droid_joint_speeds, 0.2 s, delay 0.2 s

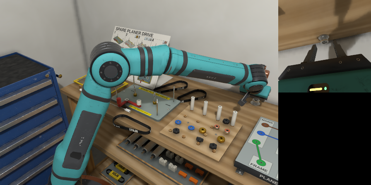R joints 51 20 87 37 43 -59, 703 -646 48, 65 -15 -74, 22 98 0, 54. Camera -297 -589 612, 75 42 -51, 46 -89 -5

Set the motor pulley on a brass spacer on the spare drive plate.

[-0.01, 0.02, 0.00, 0.01, -0.02, -0.01, 0.51]
